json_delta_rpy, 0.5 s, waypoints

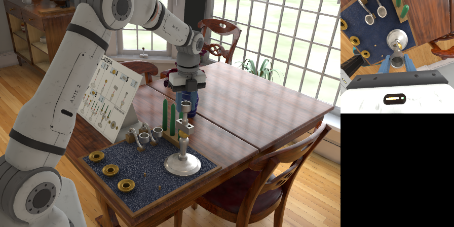R 568 294 258, 0 0 -100, 100 -9 0, 38. Base. Camera 109 -573 787, 37 79 -49, 91 -41 3

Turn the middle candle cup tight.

{"arm": {"position": {"x": 0.2, "y": 0.1, "z": -0.3}, "grip": 0.45}}
